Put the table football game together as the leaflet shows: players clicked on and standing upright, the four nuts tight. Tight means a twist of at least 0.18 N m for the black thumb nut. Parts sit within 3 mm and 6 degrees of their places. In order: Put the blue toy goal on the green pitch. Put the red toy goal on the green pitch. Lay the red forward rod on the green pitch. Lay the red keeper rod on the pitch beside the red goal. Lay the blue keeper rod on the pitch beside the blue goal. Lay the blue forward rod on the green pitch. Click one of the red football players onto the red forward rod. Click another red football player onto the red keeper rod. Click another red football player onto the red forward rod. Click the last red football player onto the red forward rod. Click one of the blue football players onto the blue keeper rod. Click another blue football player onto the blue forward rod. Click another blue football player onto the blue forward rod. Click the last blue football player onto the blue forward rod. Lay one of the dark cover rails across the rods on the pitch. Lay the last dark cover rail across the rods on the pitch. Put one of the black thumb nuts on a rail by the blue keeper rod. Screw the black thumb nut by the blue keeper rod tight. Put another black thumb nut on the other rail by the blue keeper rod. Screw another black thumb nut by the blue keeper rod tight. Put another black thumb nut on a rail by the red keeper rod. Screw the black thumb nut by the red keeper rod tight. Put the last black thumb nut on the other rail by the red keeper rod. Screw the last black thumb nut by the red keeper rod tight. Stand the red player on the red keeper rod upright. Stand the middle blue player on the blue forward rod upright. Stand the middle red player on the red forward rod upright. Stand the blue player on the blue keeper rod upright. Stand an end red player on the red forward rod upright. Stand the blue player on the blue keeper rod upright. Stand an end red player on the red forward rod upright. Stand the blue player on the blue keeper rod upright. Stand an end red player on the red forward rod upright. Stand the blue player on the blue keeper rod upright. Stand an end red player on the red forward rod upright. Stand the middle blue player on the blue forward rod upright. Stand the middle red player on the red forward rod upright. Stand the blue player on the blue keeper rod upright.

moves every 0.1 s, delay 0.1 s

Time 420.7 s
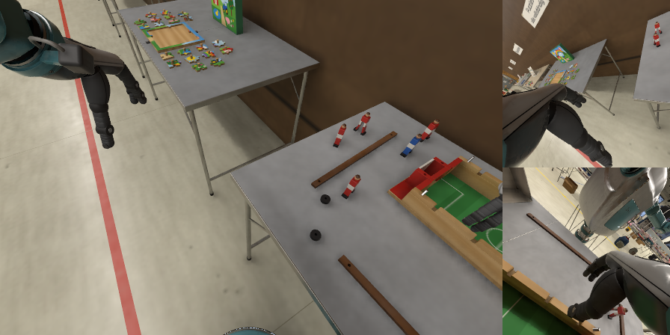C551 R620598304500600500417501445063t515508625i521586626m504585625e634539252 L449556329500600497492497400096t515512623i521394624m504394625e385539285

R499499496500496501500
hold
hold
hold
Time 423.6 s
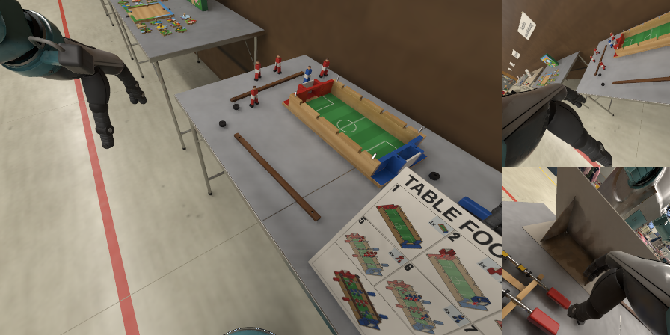C551 R620598303499600500419500442063t515508625i521586626m504585625e636539249 L449556329500600497492497400096t515512623i521394624m504394625e386539282

B461471500
B465474500
B470477500
B474481500
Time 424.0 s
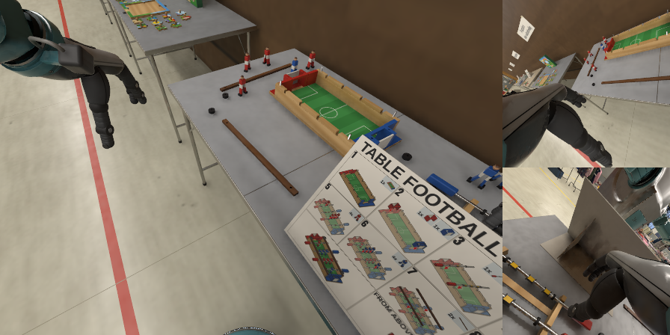C551 R620598303499600500419500442063t515508625i521586626m504585625e634539252 L449556329500600497492497400096t515512623i521394624m504394625e384539285

B479485500
B484488500
B490492500
B495496500
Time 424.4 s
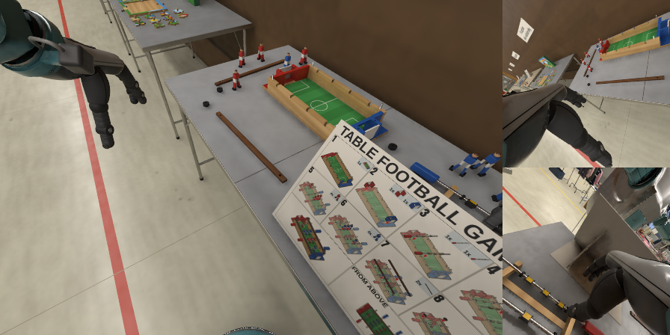C551 R620598303499600500419500442063t515508625i521586626m504585625e634539252 L449556329500600497492497400096t515512623i521394624m504394625e384539285

hold
hold
hold
hold
